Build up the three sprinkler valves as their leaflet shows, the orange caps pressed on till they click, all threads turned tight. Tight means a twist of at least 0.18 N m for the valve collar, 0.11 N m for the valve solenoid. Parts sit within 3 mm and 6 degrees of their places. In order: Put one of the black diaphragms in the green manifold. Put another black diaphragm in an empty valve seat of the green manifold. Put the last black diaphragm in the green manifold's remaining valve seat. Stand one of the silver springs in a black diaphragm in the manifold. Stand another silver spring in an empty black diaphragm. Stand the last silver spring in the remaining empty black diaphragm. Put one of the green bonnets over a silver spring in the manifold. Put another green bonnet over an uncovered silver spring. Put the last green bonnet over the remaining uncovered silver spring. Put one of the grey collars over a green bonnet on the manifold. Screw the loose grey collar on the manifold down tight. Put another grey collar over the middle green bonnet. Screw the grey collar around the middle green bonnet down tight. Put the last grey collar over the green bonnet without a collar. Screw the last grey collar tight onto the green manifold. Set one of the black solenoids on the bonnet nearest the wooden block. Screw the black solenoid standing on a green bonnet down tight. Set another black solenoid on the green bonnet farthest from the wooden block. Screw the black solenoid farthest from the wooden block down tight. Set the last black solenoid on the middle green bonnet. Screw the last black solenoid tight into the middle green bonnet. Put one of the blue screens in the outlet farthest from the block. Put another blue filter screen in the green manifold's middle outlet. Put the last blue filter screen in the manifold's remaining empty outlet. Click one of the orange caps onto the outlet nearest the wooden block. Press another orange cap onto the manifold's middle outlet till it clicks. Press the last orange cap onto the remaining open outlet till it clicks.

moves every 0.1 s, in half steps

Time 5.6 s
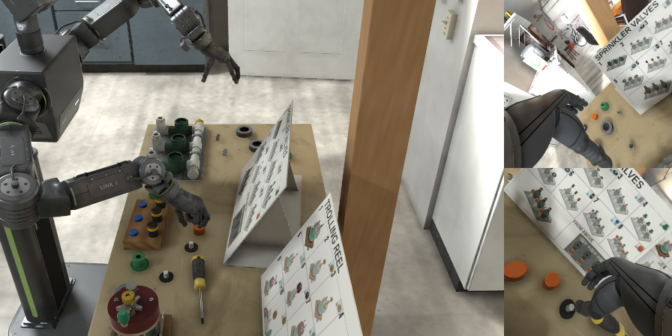C535 R458733519500600500600500500027t513520604i520559605m505560605r492534555l482533550e371682479 L474681628500600500400500506081t513510603i518411604m503410605r489410602l476412586e411632695

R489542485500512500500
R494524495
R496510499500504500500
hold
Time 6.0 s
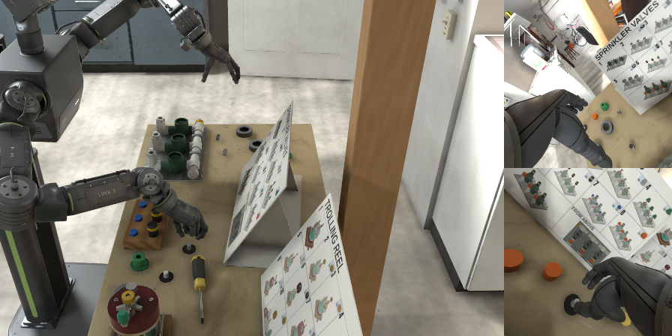C535 R457738517500600500600500495029t513519605i520561605m505561605r492534555l482533550e369683479 L474681628500600500400500506081t513510603i518411604m503410605r489410602l476412586e411632695

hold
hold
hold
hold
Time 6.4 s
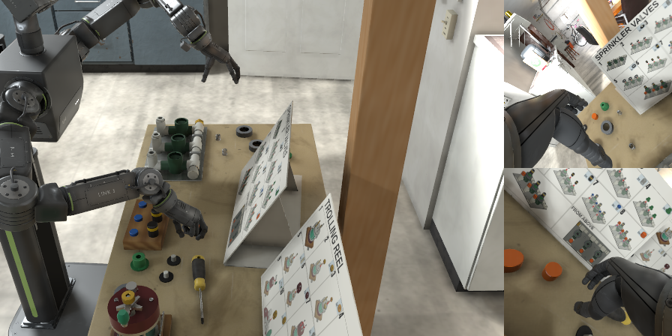C535 R457738517500600500600500494029t513519605i520561605m505561605r492534555l482533550e369683479 L474681628500600500400500506081t513510603i518411604m503410605r489410602l476412586e411632695

hold
hold
R492496494500504500500
R485492484500512500500
R468486462500524500500
